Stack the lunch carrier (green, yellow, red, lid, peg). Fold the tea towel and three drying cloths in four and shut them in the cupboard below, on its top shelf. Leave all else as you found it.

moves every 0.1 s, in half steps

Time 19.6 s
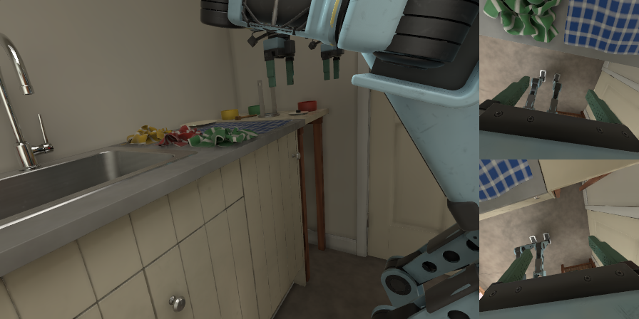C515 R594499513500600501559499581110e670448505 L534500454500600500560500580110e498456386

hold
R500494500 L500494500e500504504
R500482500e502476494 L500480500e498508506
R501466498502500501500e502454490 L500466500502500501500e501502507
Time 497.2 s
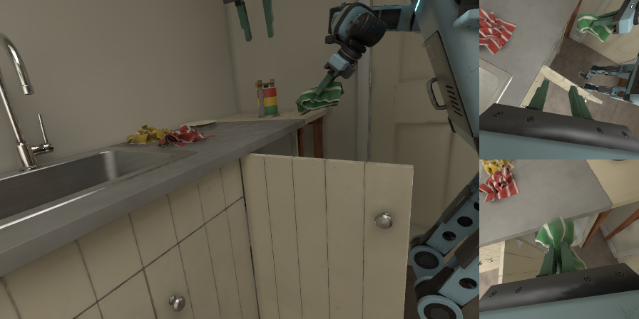C515 R564508466446573543562500578010e605446515 L514473403515588545595500468040e531456312

R497504497500498500500
R495508491500496500500
R486518483501490503500
R476528475501484503500
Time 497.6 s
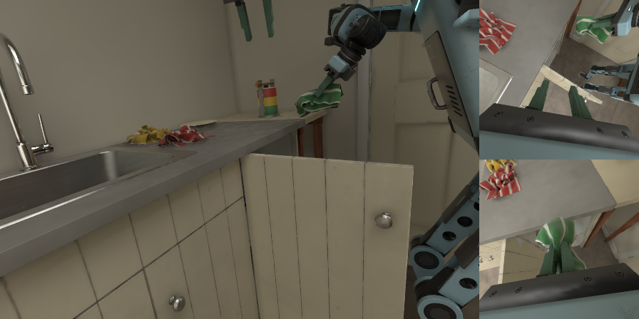C515 R563510464444572541559500581010e604448514 L515473403515588545595500468040e531456312

R474538469501482503500
R474546469501482503500
R478556475501484503500e482530481
R484564480500488500500e484534482
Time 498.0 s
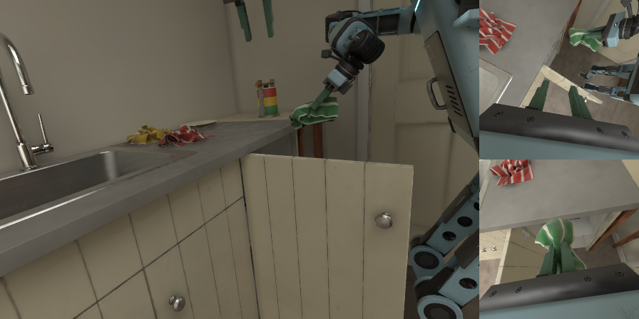C515 R557521458438571534549500587010e599454510 L515473403515588545595500468040e531456312

R489572485500492500500e485542485
R490576487500492500500e487548486
R489576489499494502500e488550486
R489574489499494502500e491550485
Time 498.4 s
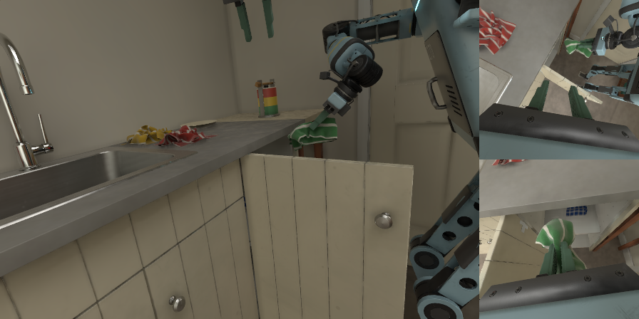C515 R555535455437571531544500590010e596464507 L514473403515588545595500468040e531456312

R491574490500494500500e491548485
R491574490500492500500e494546484
R492576488498492499500e496548483
R490572487498494499500e497546481
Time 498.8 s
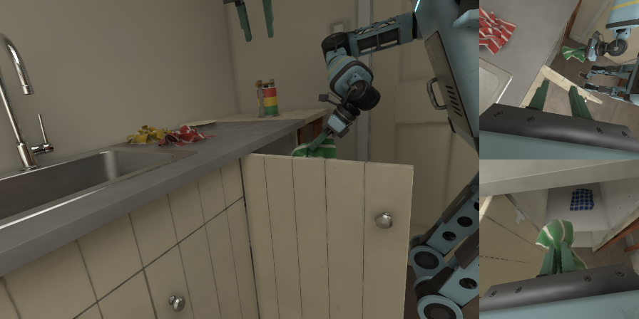C515 R552553453435571527539500592010e595474503 L515473403515588545595500468040e531456312

R491570490500496500500e499546482
R492560492500494500500e507552490
R494540493e513544501
R499522497e511532505
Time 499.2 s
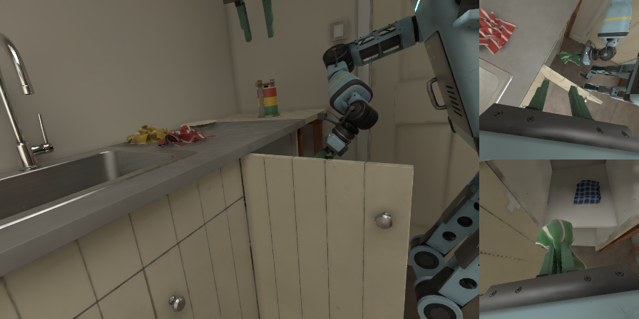C515 R551566451434571525536500593010e596485500 L514473403515588545595500468040e531456312

R499506497e506514502
hold
R500500500
hold
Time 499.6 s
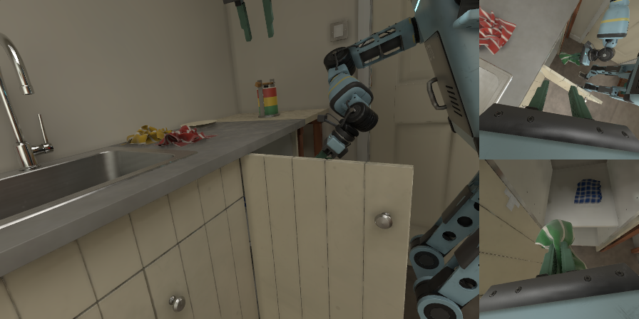C515 R550567450434571525536500593010e597487501 L515473403515588545595500468040e531456312

hold
hold
hold
hold
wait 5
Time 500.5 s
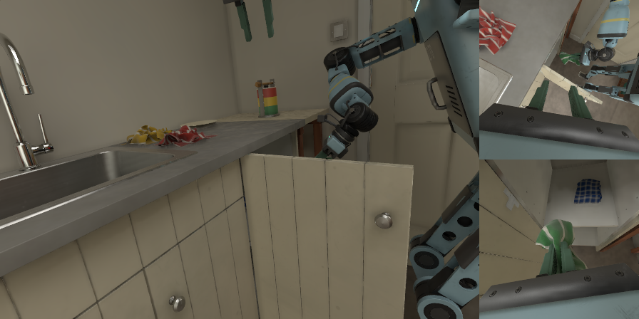C515 R551567451434571525536500593010e597487501 L515473403515588545595500468040e531456312

R501504498e508518508 L500504500
R503518497e527564523 L499518502e491530507
R503532497498500499500e540604533 L497532501499500497500e484558513
R503542499e543624531 L497542501e480572516
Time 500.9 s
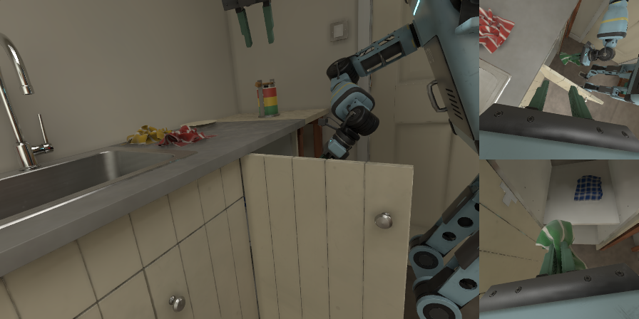C515 R551571450435572525536500593010e602499505 L514477403516588545595499468040e530463314

R501546498500498500500e544630523 L498548499e482576512
R499550497e549630512 L502552501500500500500e485578511
R498546499e542612503 L502548501e487570510
R500542500e533594499 L500542500e490560509
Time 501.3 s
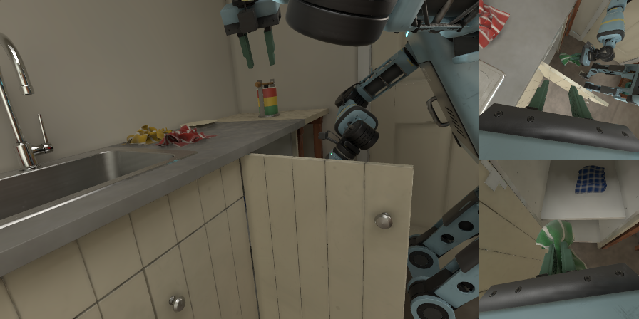C515 R551583450435572524535500593010e611527508 L514489403516588544595498469040e526479316

R498536499e529584499 L500536500e490554509
R498536499e528580497 L501536498e490554509
R498536499e524576495 L503536499e492552509
R497538501e528578490 L502540501e492554508
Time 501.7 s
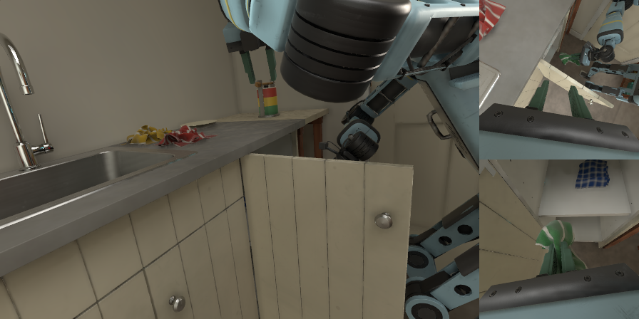C515 R551591450435572524535500594010e617545507 L514497403516588545595498469040e524491317

R499540502501500503500e531578489 L500540500e492554508
R500538500e529574488 L500538500499500502500e492552508
R498536499e529572484 L500538500e492552508
R498538499e535574480 L500540500e494554508
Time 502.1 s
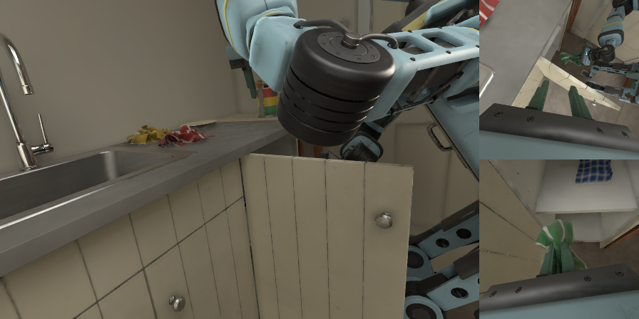C515 R551600450435572525536500593010e624561504 L514506403515588544595499469040e523503319

R498540499e539574475 L500540500e494554508
R498536499e538572473 L500536500e494550508
R498530499e539572469 L500530500502500501500e493548510
R498522499501500503500e539568464 L502522501e492544514
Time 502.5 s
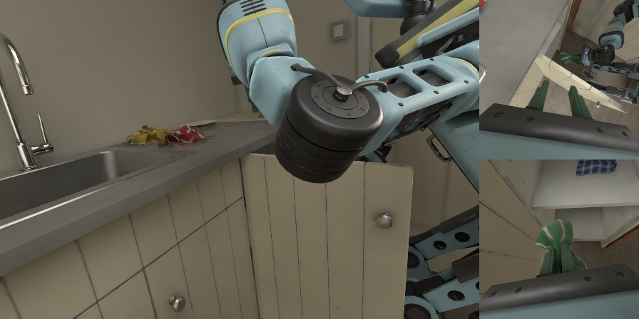C515 R551608450435572525536500593010e632577498 L514513403515588545595500469040e521514321

Re540548463 L503512499e493528512
Re527522472 L500502500
R500500500
hold
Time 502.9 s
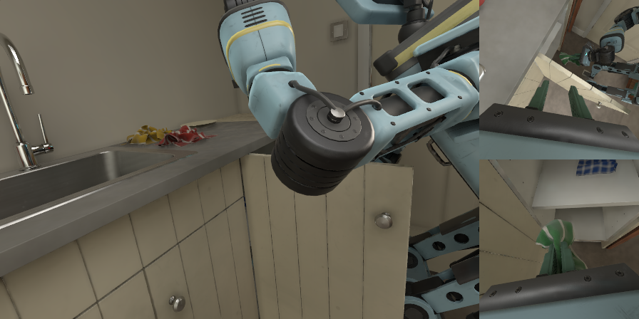C515 R550609451434571525536500593010e638584493 L515514403515588545595500469040e520518323

hold
hold
hold
R497502503
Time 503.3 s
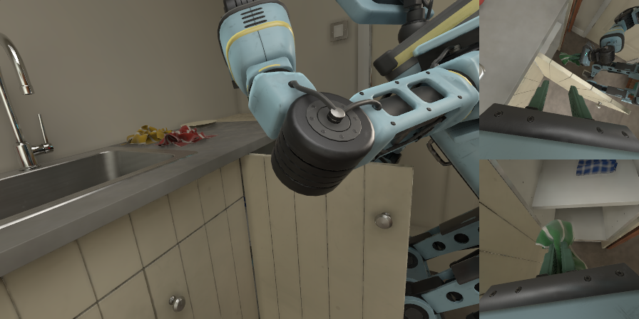C515 R550609451434571525536500593010e638583493 L514515403515588545595500469040e520518323

R490502504
R479502508
R467504512
R459504515
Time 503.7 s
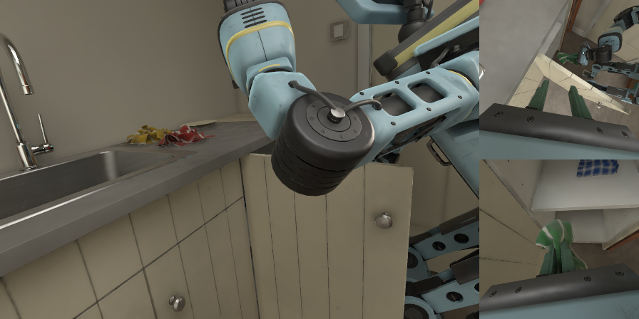C515 R546609452434571525536500593010e635583493 L514515403515588545595500469040e520518323

R455506518
R455506520
R454506517e470488505
R454506517
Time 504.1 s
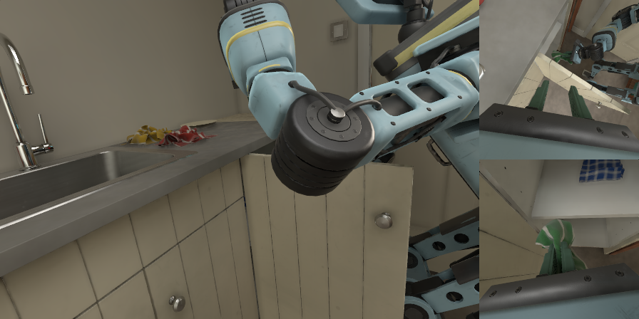C515 R536611456434571525536500593010e630581493 L514515403515588545595500469040e520518323

R455504520
R455504520
R455504520
R455504520
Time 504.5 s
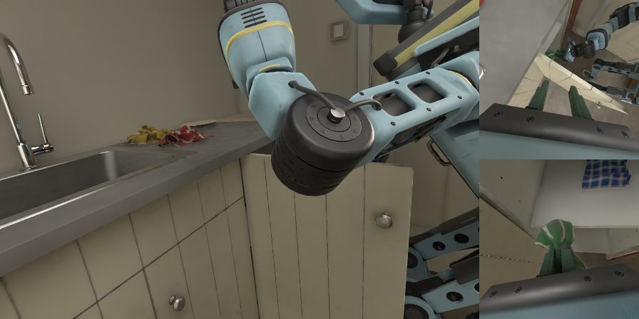C515 R526612460434571525536500593010e624578493 L514515403515588545595500469040e520518323

R454502522e472484503
R456502522499498502500e472482505
R455502524e474484504
R455502524501498503500e473484502
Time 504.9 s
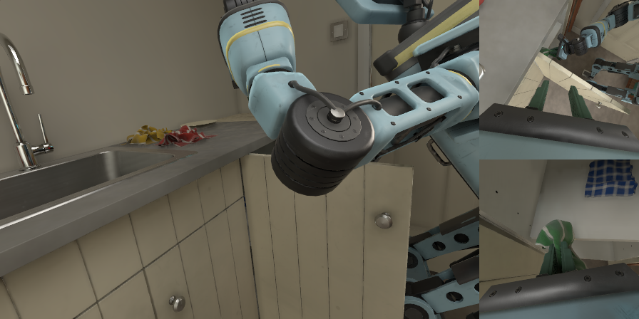C515 R516612465433570525535500594010e618575493 L514515403515588545595500469040e520518323

R456502522
R456500522501498503500
R456502522
R455500524500496500500
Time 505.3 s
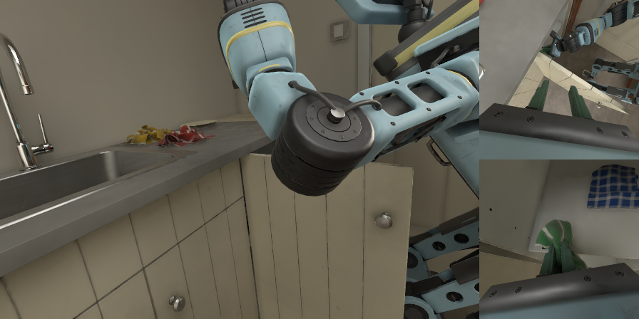C515 R507612470432569524534500594010e612571492 L514515403515588545595500469040e520518323

R455500524
R455502524501498503500
R456502522501498503500
R460500522
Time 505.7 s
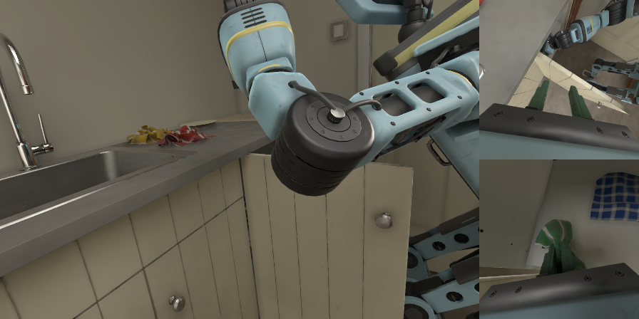C515 R497613475431569523532500595010e605567490 L514515403515588545595500469040e520518323

R464498517
R476502511
R486500507499498502500
hold
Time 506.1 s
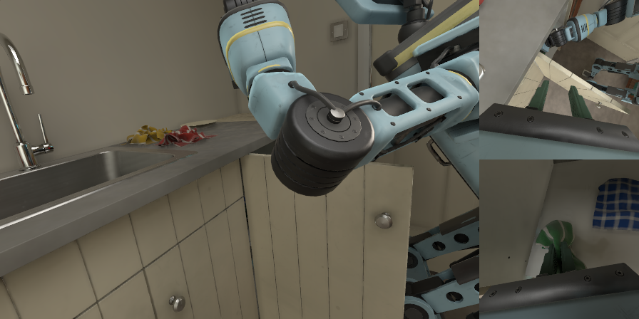C515 R490613478431568522531500595010e601564488 L514515403515588545595500469040e520518323

R499500502
hold
hold
hold
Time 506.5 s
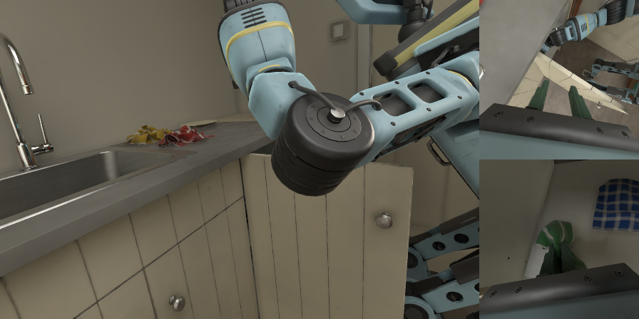C515 R490613478430568522531501595010e601564489 L514515403515588545595500469040e520518323

hold
hold
hold
hold
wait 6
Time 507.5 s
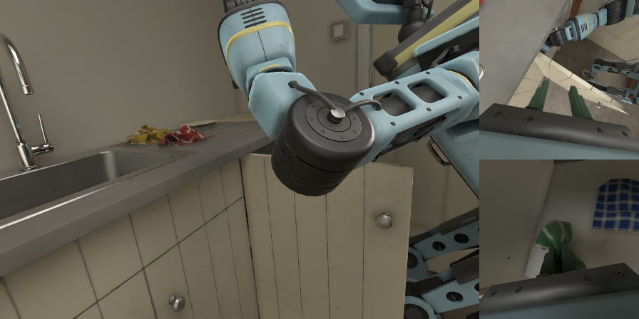C515 R490613478430568522531501595010e601564489 L514515403515588545595500469040e520518323

Re506512481
Re511520470
R501500498e510520467
Re508518466
